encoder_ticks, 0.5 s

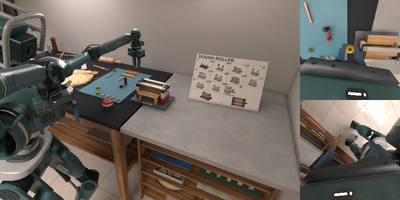R joints 152 40 -104 140 -37 77 -36, 199 -120 1133, 0 -1 -100, -84 -54 1, 110. L joints 88 70 -63 69 -101 112 46, 450 553 1086, 0 0 -100, 77 -64 0, 25. Torso joints 403. Base. Camera 510 -673 1573, 2 85 -52, 100 -2 0
3782,2502,859,3639,1623,2919,1640,110,3045,2845,1330,2828,904,3327,2576,25,403,0,0,2048

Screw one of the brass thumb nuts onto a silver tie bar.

3782,2502,860,3639,1624,2918,1641,110,3020,2764,1334,2851,908,3308,2795,0,403,0,0,2048
